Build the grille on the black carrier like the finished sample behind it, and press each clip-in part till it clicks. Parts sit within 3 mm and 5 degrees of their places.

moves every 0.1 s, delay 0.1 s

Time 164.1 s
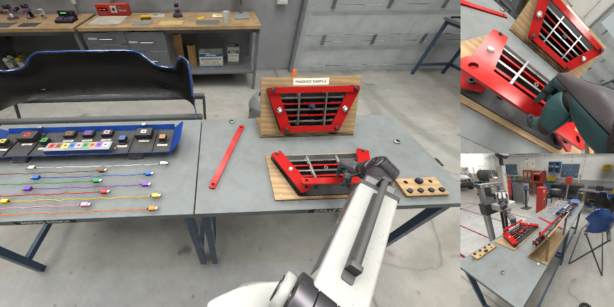C548 R620680377499600500498500600010t515524622i515566623m507533570r492529565l483531557e609628330 E497547

hold
hold
hold
hold
R500501501
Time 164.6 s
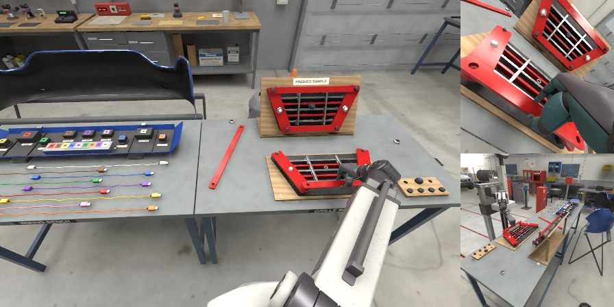C548 R621683376499600499496501600010t515524622i515566623m507533570r492529565l483531557e610630330 E497547

R499501502
hold
R499500501
hold
hold
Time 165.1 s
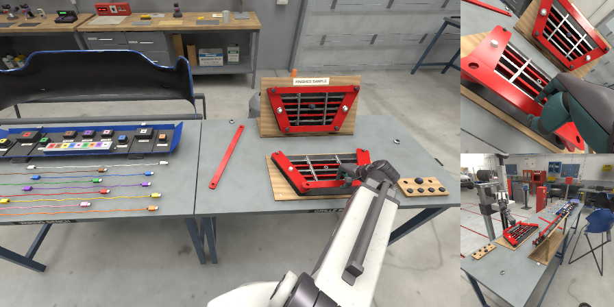C548 R620683376499600499496501600010t515524622i515566623m507533570r492529565l483531557e610630330 E497547

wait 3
R500502501501500500500
R500504501502500500500
R500504501502501501500
R500503501
R500503501
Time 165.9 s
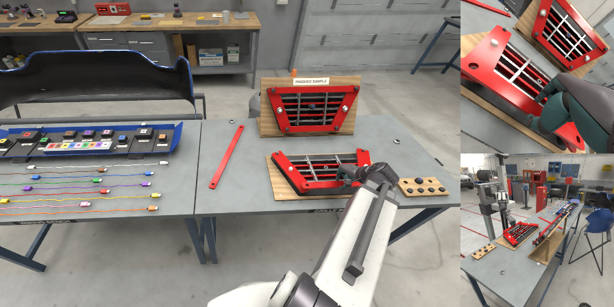C548 R620684376498600501496499600010t515524622i515566623m507533570r492529565l483531557e610632329 E497547

R500503501
R499503501
R500503501
R500502501
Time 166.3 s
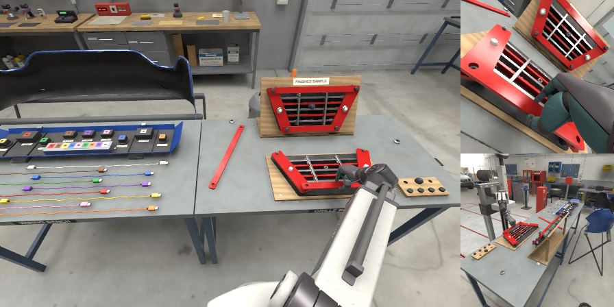C548 R620686376498600502497498600010t515524622i515566623m507533570r492529565l483531557e610633329 E497547

hold
hold
R500502500
R500503500
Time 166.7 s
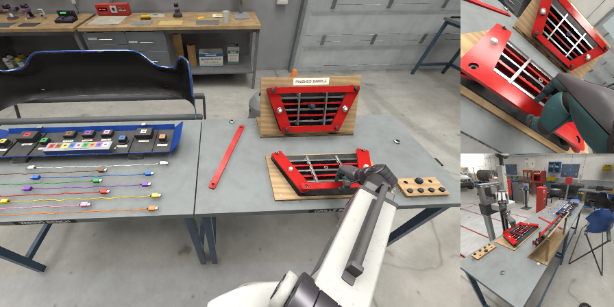C548 R620686376498600502497498600010t515524622i515566623m507533570r492529565l483531557e610634329 E497547

R500503501
R500503501
hold
R499500501
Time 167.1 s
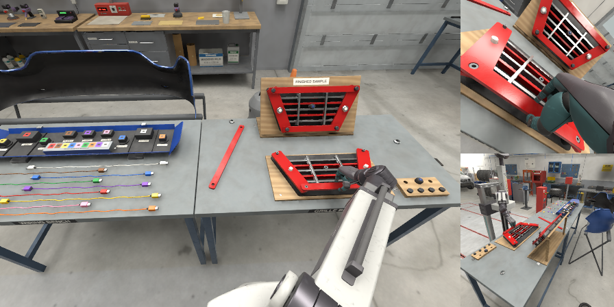C548 R621688376498600502497498600010t515524622i515566623m507533570r492529565l483531557e610635329 E497547

hold
hold
R500501501t502510498i501490499l501500500
Rt500503499i500497499r500500499l501500500
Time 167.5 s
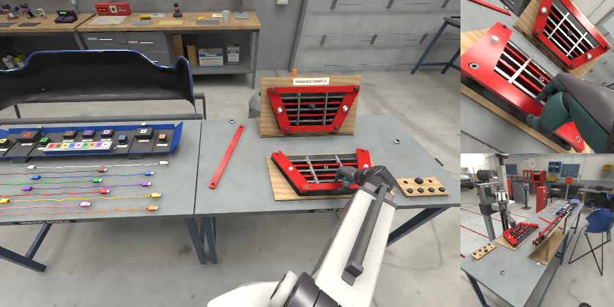C548 R620688376498600502497498600010t515524622i515566623m507533570r492529565l483531557e610635329 E497547

Rt500499500i500500499r500500501l500500501
Ri500501500r499500500l500500501
Rt500499500r500500499
Ri500501500r500500499
Rt500497500i500503500
Rt500495500i500508500m500500504r500500503l500500503
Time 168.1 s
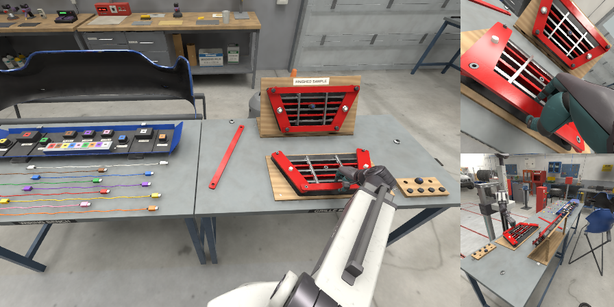C548 R620688376498600502497498600014t515522622i515568623m507533570r492529565l483531557e610635329 E497547

Rt500496500m500501505r499501507l500499506
Rt500498500i500505500m499502511r499501505l500501508
R495491504500498500500i500502500m499502507r499500503l500501505
R488480507500496500500i500501500m500503505r500501503
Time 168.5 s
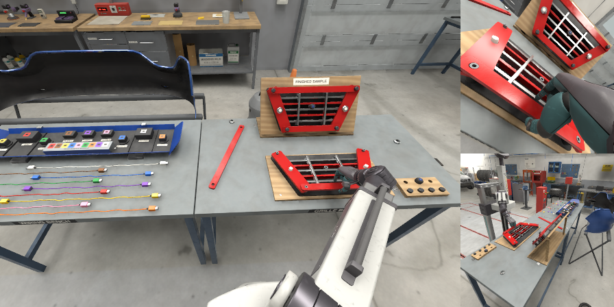C548 R620687376498600502496498600022t515518622i515576623m507534579r492530572l483531564e610635329 E497547

R472483516500492499500m500501503r500501503l500501502
R454493525500487499500m500501503r500501503l500501502
R445499530500484500500r500501503l500501502
R443500532500483501500m500501503r500501503l500501505
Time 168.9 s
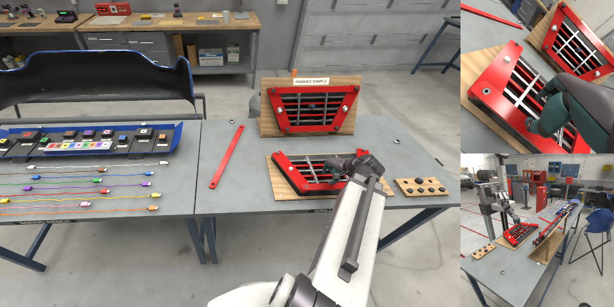C548 R605682384499600501481499598024t515518622i515577623m507536583r492531575l482532566e603630334 E497547

R444501531500484501500
R443501531500484500500
R442500532500483500500m500500502
R442500532500483501500l500500501
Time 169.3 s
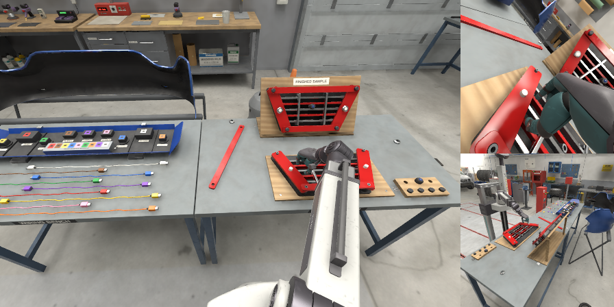C548 R580682397500600500458500591024t515518622i515577623m507536586r492532578l482533570e588630348 E497547

R444501531500484501500
R443501532501483501500
R444500532501483501500
R443500532500483501500
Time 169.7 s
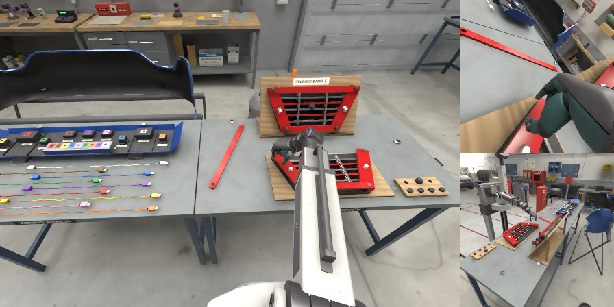C548 R555682410500600500436500577024t515518622i515577623m507536587r492532578l482532570e573630364 E497547

R443501531500484501500
R443501531500484500500
R443500531501484500500
R444501531501483501500
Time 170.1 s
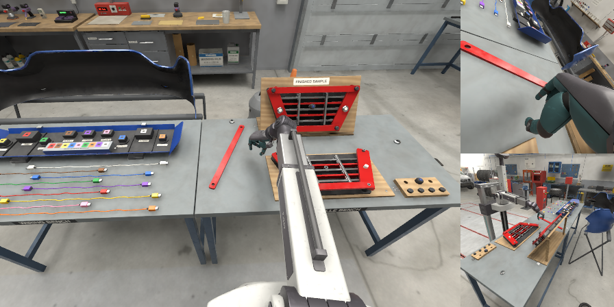C548 R530682423501600500419501559024t515518622i515577623m507536587r492532578l482532570e556630383 E497547

R444503531500483501500
R447506530500485501500
R458516524500488501500
R472528516500492501500
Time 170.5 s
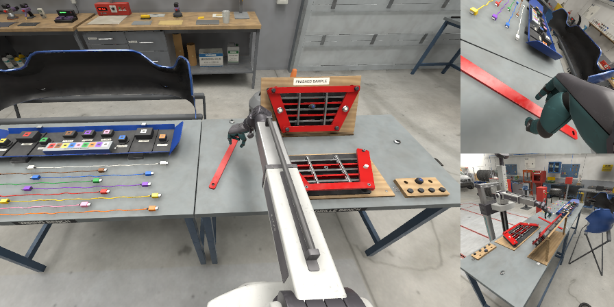C548 R507684436500600500407500538024t515518622i515577623m507536587r492532578l482532570e538631402 E497547

R485529509501495501500
R495524503
R499514501500500500500
R500506500
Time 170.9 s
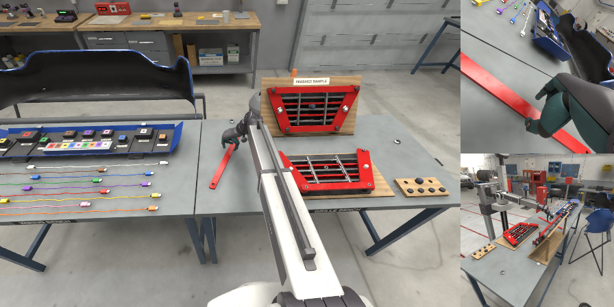C548 R501695439500600500405500532024t515518622i515577623m507536587r492532578l482532570e531641409 E497547

R501501500
hold
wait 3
R502499500
hold
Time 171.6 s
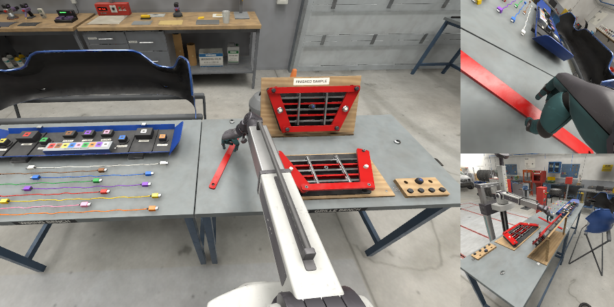C548 R501696439500600500405500532024t515518622i515577623m507536587r492532578l482532570e531642409 E497547

hold
hold
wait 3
R500507500
R500513499t500501500i499498500
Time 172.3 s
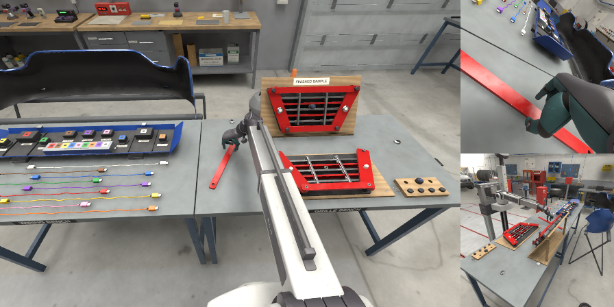C548 R501696439500600500405500532024t515518622i515577623m507536587r492532578l482532570e531642409 E497547

R500513500t500505500i499495500
R500511500i500495500
Rt500504500i500493500
R500502500t500504500i500493500
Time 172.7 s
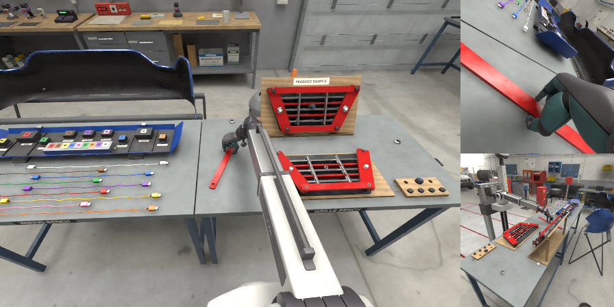C548 R501701438500600500405500532018t515521622i515572623m507536587r492532578l482532570e531647408 E497547

Ri500493499
Rt500504500i500499500
Rt500502500i500499500
Rt501506498i501494499m500499498r500499498l500500499
Rt501511497i501489498m500498496r500499496l501499496
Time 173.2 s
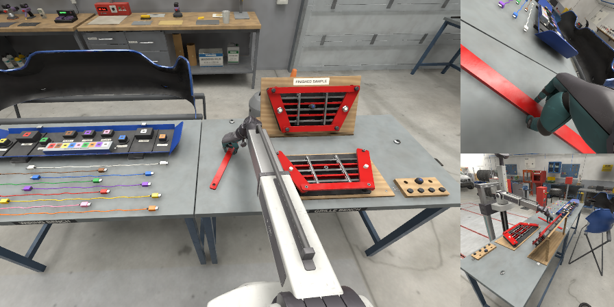C548 R501701438500600500405500532015t514522622i515567623m507536587r492532578l482532570e531647409 E497547

Rt502513497i502488498m500498496
Rm500498496r500499496l502499496
Rt501512497m500498496r500499496l502500496
R501498500m500498496r500499496l501500496
R501486500m500499496r500499496l501499496
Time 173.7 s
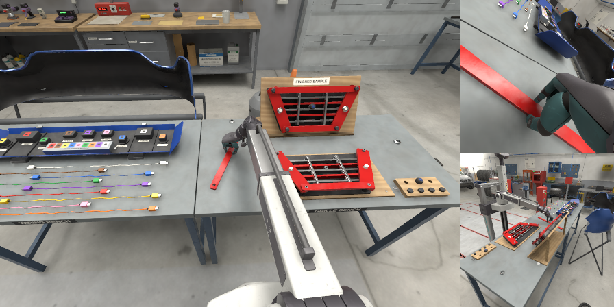C548 R501701438500600500405500532011t515523622i516565623m507533581r492530573l483531565e531647409 E497547

R501471501t501513497m500499496r500499496l500499496
R501455500500501500500m500499496r500499496l500500496
R503445498500502500500m500499496r500499496
R515451488500509500500t502513497m500500496r500500496l500501498
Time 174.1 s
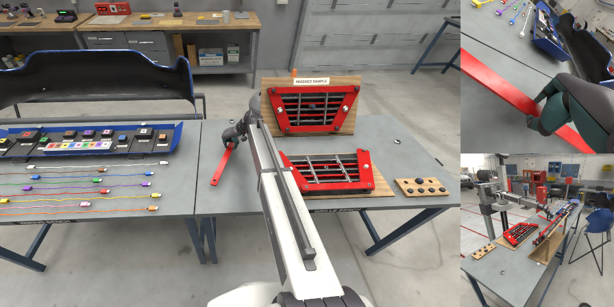C548 R501689438500600500405500533011t515523622i516565623m507532576r492529569l483530559e531637408 E497547

R528464478500518501500
R536484470501523501500m500500497r500500497
R539501467500525500500
R536508470500523500500m500501498r500500497
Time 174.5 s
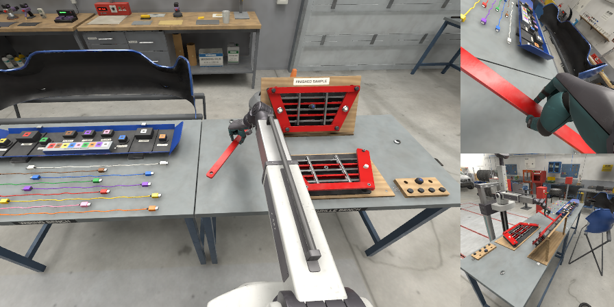C548 R511674430500600501416499554011t515523622i516565623m507532572r492529565l483531557e539624393 E497547

R531508475500520500500
R524506481500515499500
R516504487500510499500
R508503493499506500500
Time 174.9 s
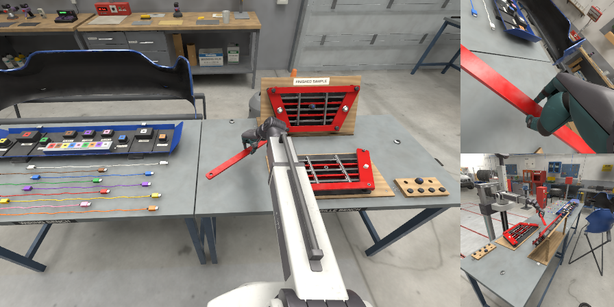C548 R524677418500600501436499576011t515523622i516565623m507533570r492529564l483531556e546626374 E497547

R503501499
hold
hold
hold
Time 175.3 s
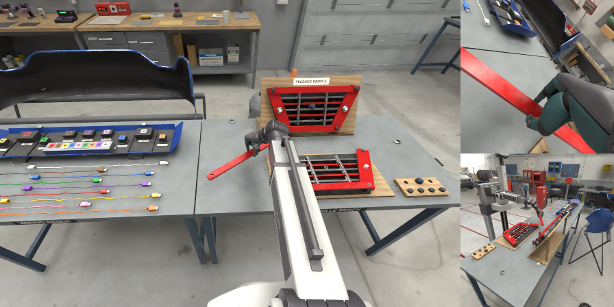C548 R527678416500600500440500580011t515523622i516565623m507533570r492529564l483531556e547627371 E497547

B500497500
B499491500
B498484500
B497478500
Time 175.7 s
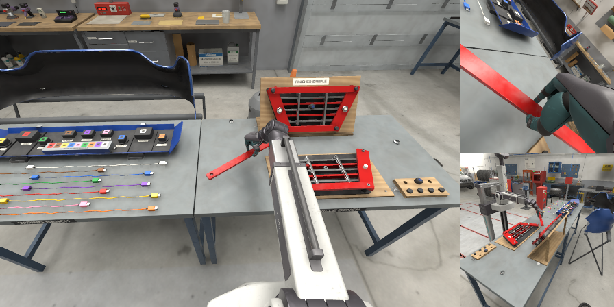C548 R527678416500600500440500580011t515523622i516565623m507533570r492529564l483531556e547627371 E497547

B496472500
B495466499
B495461499
B494456500
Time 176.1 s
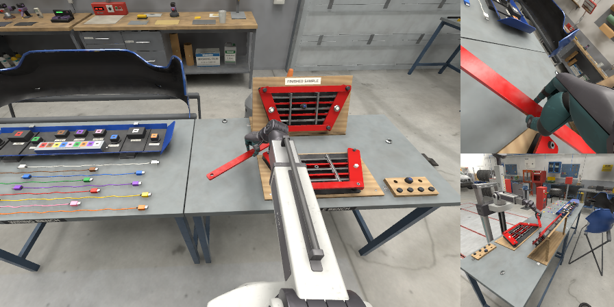C548 R527678416500600500440500580011t515523622i516565623m507533570r492529564l483531556e547627372 E497547

B494450500
B493446499
B492443499
B492440500
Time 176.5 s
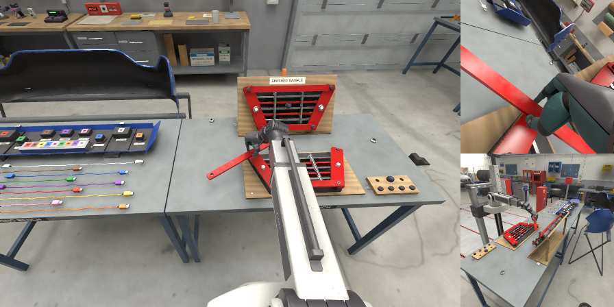C548 R527678416500600500440500580011t515523622i516565623m507533570r492529564l483531556e547627371 E497547

B492437500
B491435499
B491432499
B491432500
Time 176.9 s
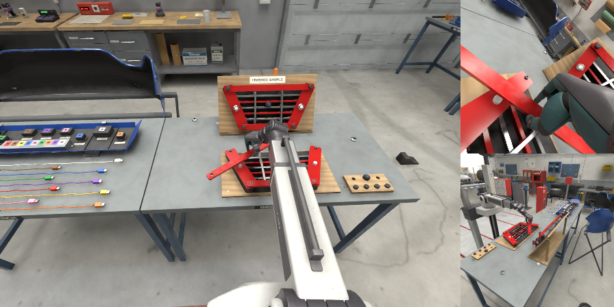C548 R527678416500600500440500580011t515523622i516565623m507533570r492529564l483531556e547627371 E497547

B491431500
B491432499
B491432499
B491433500
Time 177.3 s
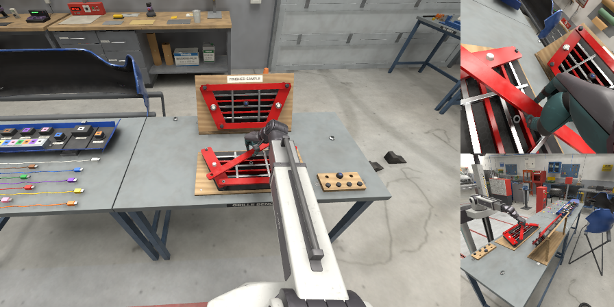C548 R526678416500600500440500580011t515523622i516565623m507533570r492529564l483531556e546627372 E497547

B492436500
B492438499
B492441499
B492444500
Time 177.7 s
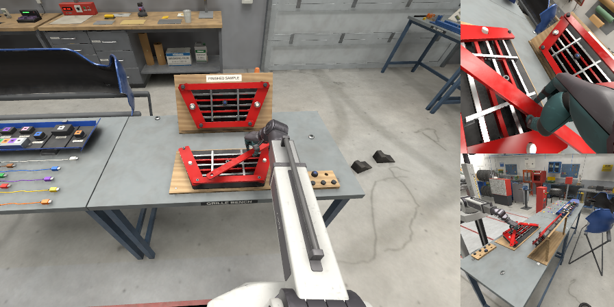C548 R526678416500600500440500580011t515523622i516565623m507533570r492529564l483531556e546627372 E497547

B493449500
B494454499
B495458499
B495464500
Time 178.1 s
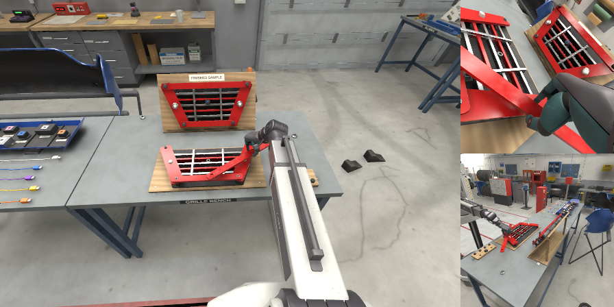C548 R526678416500600500440500580011t515523622i516565623m507533570r492529564l483531556e546627372 E497547

B496470500
B497476500
B498482500
B498488500
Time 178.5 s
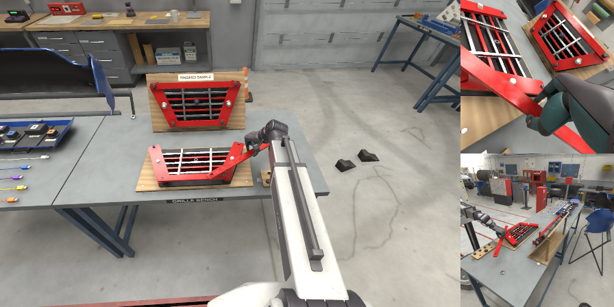C548 R526678416499600500440499580011t515523622i516565623m507533570r492529564l483531556e546627372 E497547

B499495500
hold
hold
hold
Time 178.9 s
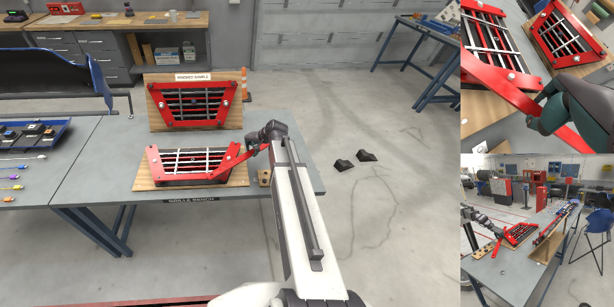C548 R526678416500600500440500580011t515523622i516565623m507533570r492529564l483531556e546627372 E497547

hold
R486500506500503500500
R469500511500507500500
R454500516500511500500
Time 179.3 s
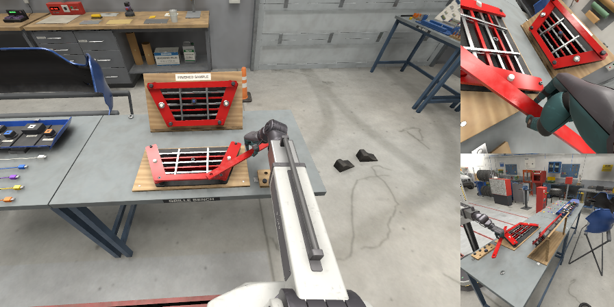C548 R524678417500600500441500581011t515523622i516565623m507533570r492529564l483531556e544627372 E497547

R444499520500513500500
R439499522500514500500
R439500522501514500500
R440500522501514500500
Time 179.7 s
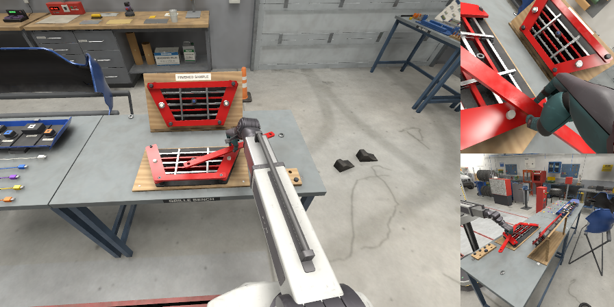C548 R501678425500600499457501590011t515523622i516565623m507533570r492529564l483531556e521627378 E497547

R440500521501514501500
R439499521501514501500
R442500520500514500500
R449500518500512500500
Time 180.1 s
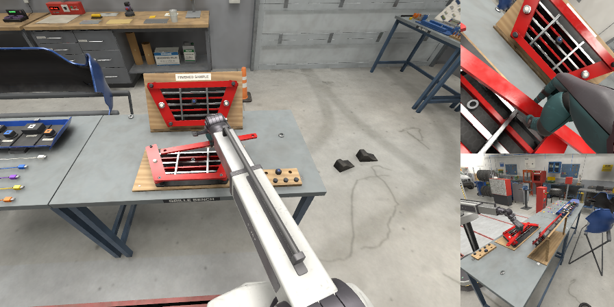C548 R474678434500600500477500597011t515523622i516565623m507533570r492529564l483531556e494627385 E497547

R458502516501510501500
R473508510501507501500
R487514505
R497510502
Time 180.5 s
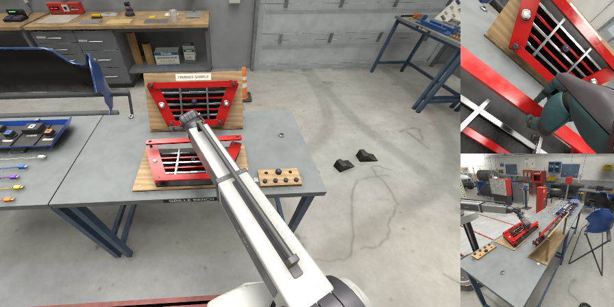C548 R455680441500600500493500600011t515523622i516565623m507533570r492529564l483531556e473629391 E497547

hold
hold
R501499500
hold
